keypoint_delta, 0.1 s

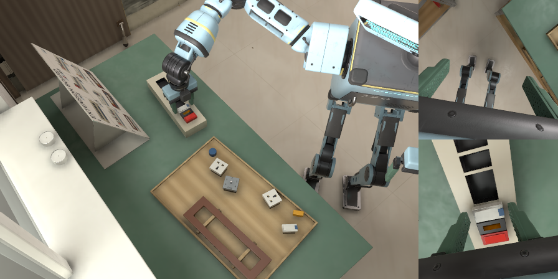R -145 1134 843, -1 100 1, 84 0 55, 58. L 487 944 441, 0 100 0, -97 0 23, 110. Base. Camera 1204, -4 85 52, 100 4 0

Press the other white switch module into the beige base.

R509480482501501499501501499 L500500500 B500500500
